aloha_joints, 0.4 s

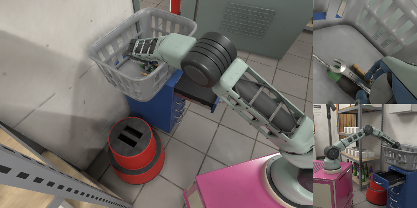R joints -44 59 -20 66 -24 55 97, 988 295 655, -1 0 -100, 65 -76 -1, 15, tips 14 20 91, 14 59 92, 5 37 63, -8 34 55, -18 33 50. Camera 266 420 1343, 55 -11 -83, -25 -97 -4
[-0.767, 1.022, -0.345, 1.158, -0.425, 0.956, 1.702, 0.18, 0.014, 0.020, 0.091, 0.014, 0.059, 0.092, 0.005, 0.037, 0.063, -0.008, 0.034, 0.055, -0.018, 0.033, 0.050]

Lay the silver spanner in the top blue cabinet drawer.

[-0.768, 1.025, -0.346, 1.161, -0.426, 0.951, 1.705, 0.11, 0.015, 0.025, 0.091, 0.015, 0.054, 0.092, 0.005, 0.036, 0.062, -0.008, 0.034, 0.055, -0.018, 0.033, 0.051]
